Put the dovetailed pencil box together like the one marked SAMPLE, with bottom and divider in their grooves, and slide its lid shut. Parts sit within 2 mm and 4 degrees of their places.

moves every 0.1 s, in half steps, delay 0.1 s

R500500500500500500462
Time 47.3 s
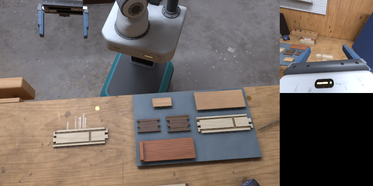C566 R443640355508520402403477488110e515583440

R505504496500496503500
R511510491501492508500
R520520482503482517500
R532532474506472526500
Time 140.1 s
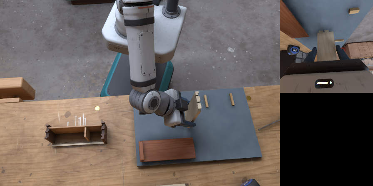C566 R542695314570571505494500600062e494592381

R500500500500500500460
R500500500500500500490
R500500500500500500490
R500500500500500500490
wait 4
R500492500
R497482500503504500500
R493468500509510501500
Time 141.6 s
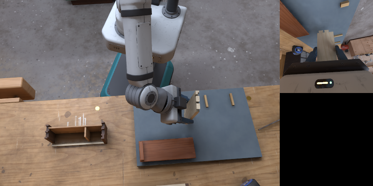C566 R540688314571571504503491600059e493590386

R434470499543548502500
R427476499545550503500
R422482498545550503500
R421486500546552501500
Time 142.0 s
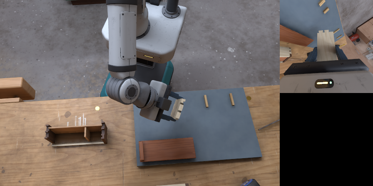C566 R526680314570571502538460584059e488588390

R418490500546552501500
R417492499544552500500
R417494499544550500500
R417498499544550500500
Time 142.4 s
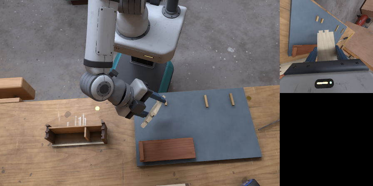C566 R509678313570571499563439548059e482587392

R417500499544550500500
R416500500544550500500
R416502500544552500500
R416504500546552499500
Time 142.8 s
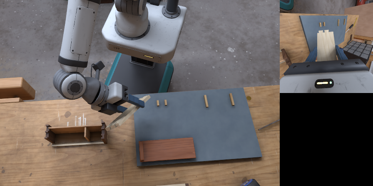C566 R494678313570572497572431507059e476588391

R417506499546550499500
R417510499547548497500
R418512500548548498500
R421514500548550498500
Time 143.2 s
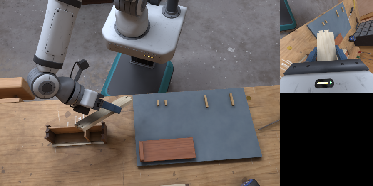C566 R474679313569572496563437454059e469591389

R424516499547548500500
R427522501548548498500
R432526502548546498500
R442530502548544498500
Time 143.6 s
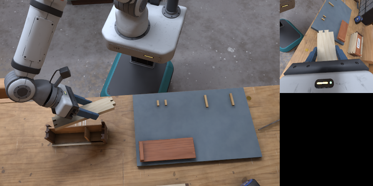C566 R458682314569572497539459418059e461595384

R453534503548538498500
R466538503541532498500
R479538502534524497500
R489530502521514498500
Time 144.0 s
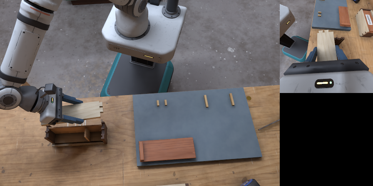C566 R448689314570571502513490401059e453601379

R494520501510506500500
hold
R500502500502502501500
hold
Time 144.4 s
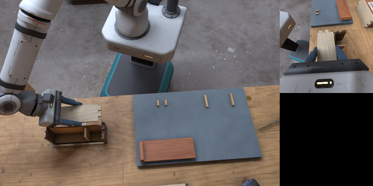C566 R446694314571570504507500400059e451604376

R500500500500500500500
hold
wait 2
R503498490
R506498478
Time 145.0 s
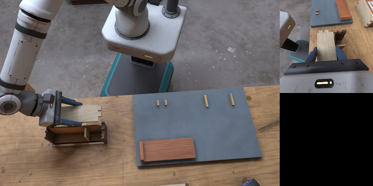C566 R446694314571570504506500400059e451604376

R508500461500502500500
R511502451
R512502449500502497500
R510502455
